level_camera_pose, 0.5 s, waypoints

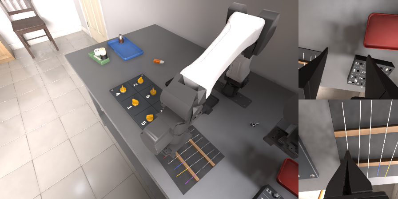R 98 467 222, 1 100 0, 66 0 -75, 0. L 371 380 156, -5 100 3, 58 5 -81, 75. Camera 496, -1 75 66, 100 1 0
R524617306501600500566500425000 L593595289495600503558505419075

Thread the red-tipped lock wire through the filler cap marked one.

R525617306501600501566500425015
